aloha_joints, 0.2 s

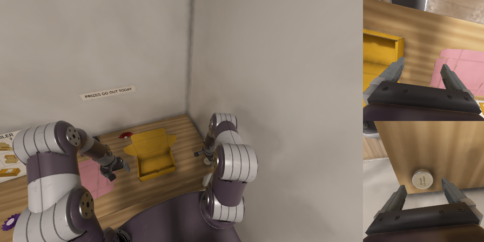R joints 26 21 66 79 -41 11 99, 348 -359 47, 1 -15 -99, 100 9 0, 91. L joints 4 30 20 111 -1 20 -3, 409 212 152, 0 0 -100, 0 100 0, 94. Torso joints 780. Base. Camera 19 -29 858, 66 -24 -71, -35 -94 0
[0.066, 0.518, 0.342, 1.930, -0.010, 0.345, -0.055, 1.00, 0.449, 0.373, 1.151, 1.384, -0.709, 0.200, 1.730, 0.97, 0.780, 0.000, 0.000, 0.000]

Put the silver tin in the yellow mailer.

[0.066, 0.520, 0.344, 1.930, -0.011, 0.343, -0.055, 1.00, 0.450, 0.403, 1.252, 1.264, -0.772, 0.185, 1.792, 0.94, 0.780, 0.000, 0.000, 0.000]
